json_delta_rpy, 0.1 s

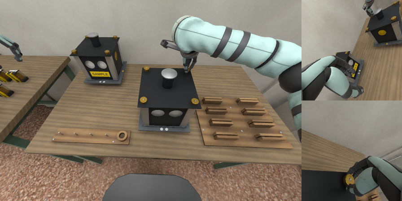R 585 -141 995, 0 0 -100, 74 -67 0, 14, tips 4 27 103, 20 53 105, 3 54 104. L 437 423 1123, 0 0 -100, -82 57 0, 34, tips 13 -16 104, 18 -63 105, 3 -63 105. Base. Head 2 42. Camera 176 5 1299, 60 2 -80, 3 -100 0

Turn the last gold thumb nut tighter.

{"right": {"grip": 0.19, "thumb": {"thumb_x": 0.5, "thumb_y": -1.4, "thumb_z": 0.0}, "index": {"index_x": 0.1, "index_y": 1.5, "index_z": 0.0}, "middle": {"middle_x": 0.0, "middle_y": 1.5, "middle_z": 0.0}}}
